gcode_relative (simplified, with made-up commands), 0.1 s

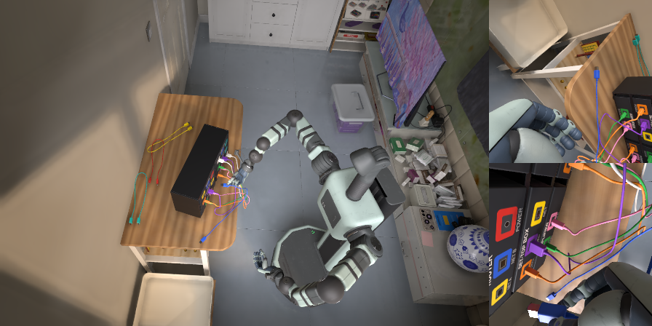R 519 -306 211, 88 47 -5, -4 -3 -100, 3, tips 12 28 105, 15 49 106, 6 37 53, -8 36 47. L 467 61 187, 3 -100 8, -50 5 87, 24, tips 12 -21 104, 18 -58 106, 3 -57 105, -10 -58 102. Base. Camera 734 484 1658, -19 -52 -83, -96 27 5

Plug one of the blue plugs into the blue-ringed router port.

T1 G91 G1 X11.2 Y-2.8 Z-8.1 A2.3 B1.6 C-4.3 S0.0
T1 M100 (index) 0.3 -1.1 -0.1
T2 G91 G1 X0.0 Y0.0 Z0.0 A0.0 B0.0 C0.0 S23.5
